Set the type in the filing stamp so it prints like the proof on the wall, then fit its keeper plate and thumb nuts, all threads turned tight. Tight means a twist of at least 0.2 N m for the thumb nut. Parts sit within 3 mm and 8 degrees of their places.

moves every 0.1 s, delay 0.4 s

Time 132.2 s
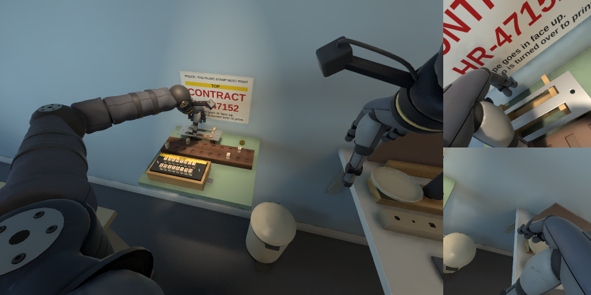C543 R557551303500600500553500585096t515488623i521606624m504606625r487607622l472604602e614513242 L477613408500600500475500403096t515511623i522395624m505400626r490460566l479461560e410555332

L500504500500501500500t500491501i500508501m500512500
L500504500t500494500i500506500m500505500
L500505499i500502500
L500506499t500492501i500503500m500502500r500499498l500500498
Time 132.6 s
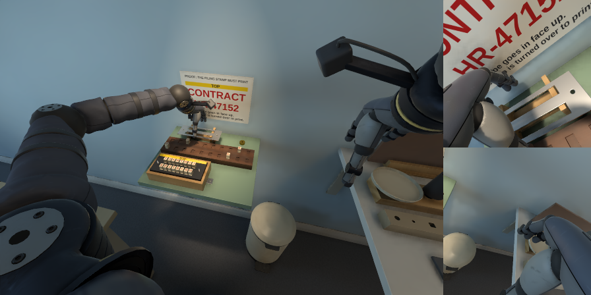C543 R557551303500600500553500585096t515488623i521606624m504606625r487607622l472604602e614513242 L477613408500600500475500403096t515510623i523397625m506395625r490460566l479461560e410555332

L500507500t500499500m500502500r500499500l500500499
L500508500l499500500
L500508500l500500501
L500507500
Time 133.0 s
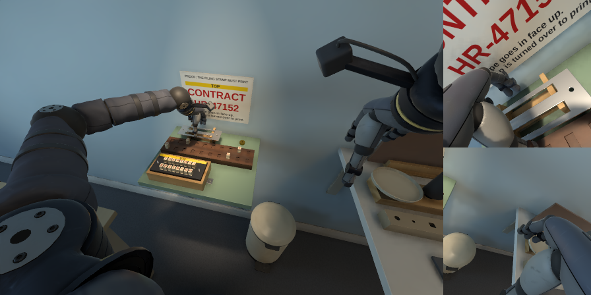C543 R557551303500600500553500585096t515488623i521606624m504606625r487607622l472604602e614513242 L477615408500600500474500403078t515499624i523407625m506406625r490460566l479461560e410555332

L500504500
hold
hold
Lt500495500i500504500m500504500
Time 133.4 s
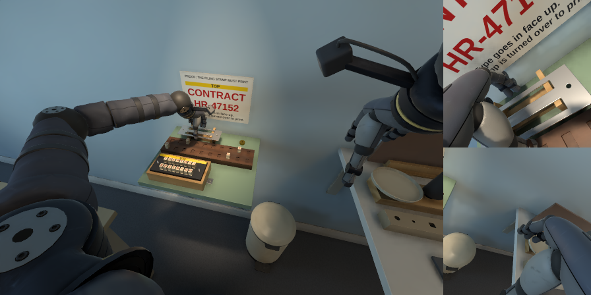C543 R557551303500600500553500585096t515488623i521606624m504606625r487607622l472604602e614513242 L477618408500600500474500403076t515498624i523408625m506407625r490459566l478461559e410557332

Lt500494500i500505500m500505500
Lt500494500i500505500m500505500
Lt500496500i500505500m500505500
Lt500493500i500503500m500503499
Lt501485500i500506500m500506499r500500497l500500498
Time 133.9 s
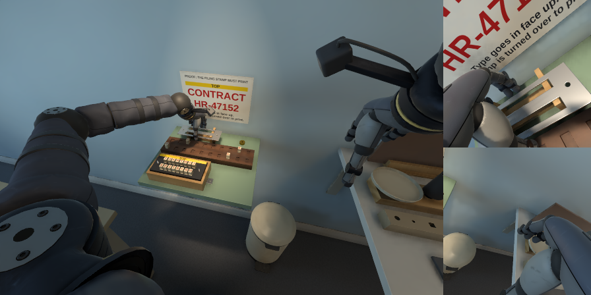C543 R557551303500600500553500585096t515488623i521606624m504606625r487607622l472604602e614513242 L477619408500600500474500403074t515498624i523409625m506408625r490459566l479461560e410557332

Lt501477498i500510500m500509499l501500497
hold
Lt501477497i499512499m500512498r500500497l501499497
hold
Lt501480498m500512499r500500497l500500498
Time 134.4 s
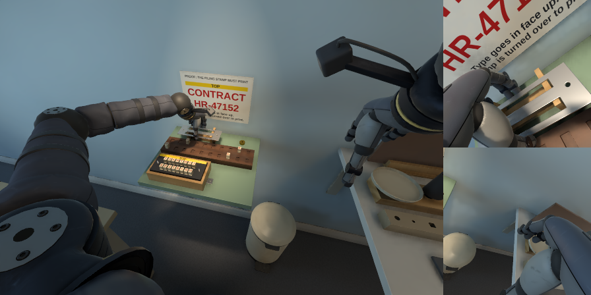C543 R557551303500600500553500585096t515488623i521606624m504606625r487607622l472604602e614513242 L477619408500600500474500403064t515492624i523413625m506413625r490459564l479461559e410557332

Lt501481498i499510500m499510499r499500497l500500498
Lt501483498i500508500m499508499l500500498
L500498500t501486499i500507500m500506499r500499497l500499498
L500490500t501487499l500499498
L500482498i499507500r500499498
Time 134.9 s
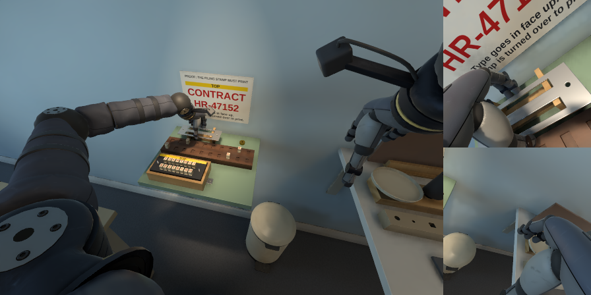C543 R557551303500600500553500585096t515488623i521606624m504606625r487607622l472604602e614513242 L477619408500600500474500403063t515491624i523414625m507414625r491459560l479460555e410557332

L498481492r500499499l500499499
L495486484l500499499
L492492474r499499499
L490497465
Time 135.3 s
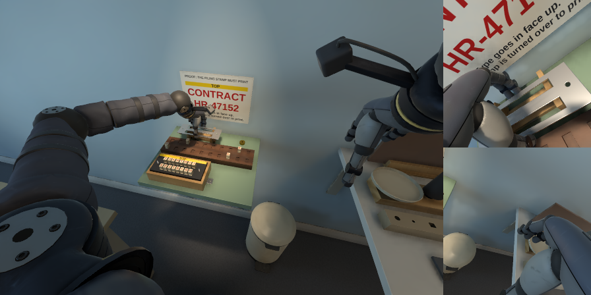C543 R557551303500600500553500585096t515488623i521606624m504606625r487607622l472604602e614513242 L477617408500600500474500403063t515492624i524413625m507413625r490459557l479459552e410556332

L489499461500499500500
L489500460t501486499r500499500
L489500460
L488500460
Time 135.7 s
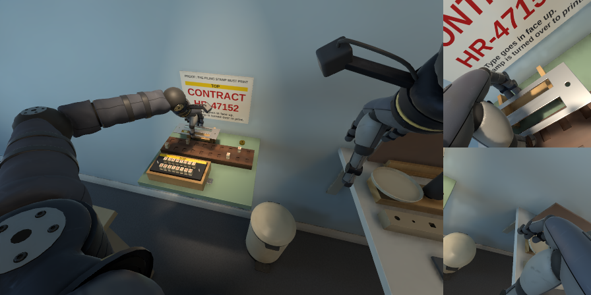C543 R557551303500600500553500585096t515488623i521606624m504606625r487607622l472604602e614513242 L474612401500600500474500403063t515492624i523413625m507413625r490458556l478458551e404554328

L488500460
L489500460499499500500
L489501460
L489501462
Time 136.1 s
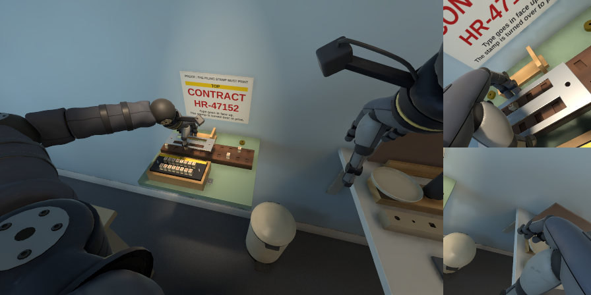C543 R557551303500600500553500585096t515488623i521606624m504606625r487607622l472604602e614513242 L469611382500600501475501403063t515492624i523413625m507413625r490457556l478458551e394552318

L491503471
L494506480e493498488
L498505490e496501494
Le499501499
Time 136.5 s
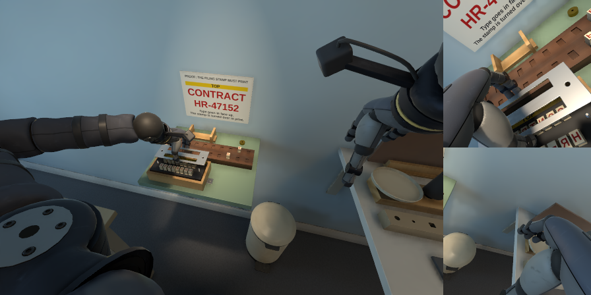C543 R557551303500600500553500585096t515488623i521606624m504606625r487607622l472604602e614513242 L463612364500600501476501403063t515492624i523413625m507413625r490457556l478458551e386549308

hold
hold
L499500500
L499502500
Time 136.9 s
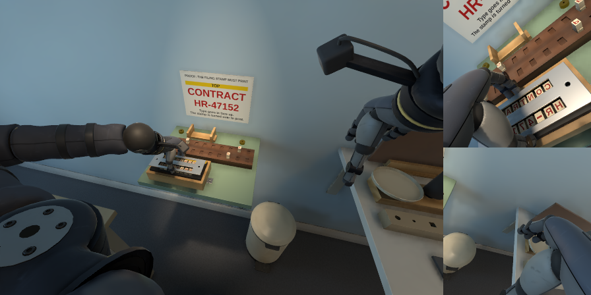C543 R557550303500600500553500585096t515488623i521606624m504606625r487607622l472604602e614513242 L461613356500600500476500403063t515492624i523413625m507413625r490457556l478458551e382547302

L500503500
L500503500
hold
hold
hold
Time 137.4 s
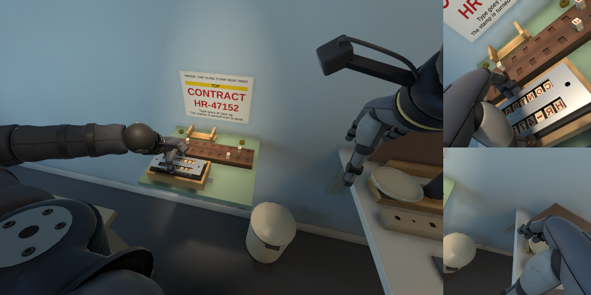C543 R557550303500600500553500585096t515488623i521606624m504606625r487607622l472604602e614513242 L461614357500600500476500403063t515492624i523413625m507413625r490457556l478458551e382547302

L501501500500500501500
L501503500
L501504500
L500504499
L500502499
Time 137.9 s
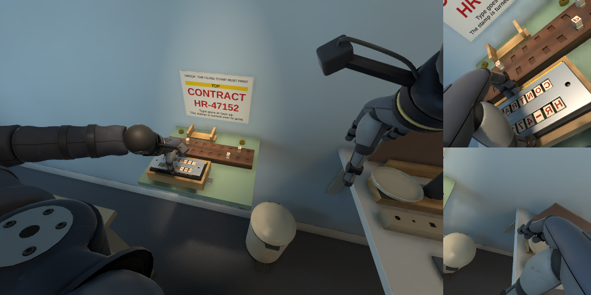C543 R557550303500600500553500585096t515488623i521606624m504606625r487607622l472604602e614513242 L461615357500600500476500403063t515492624i523413625m507413625r490457556l478458551e382547302

hold
hold
Lt500489500i500506500m499505500
Lt500496500i500502500m500502500
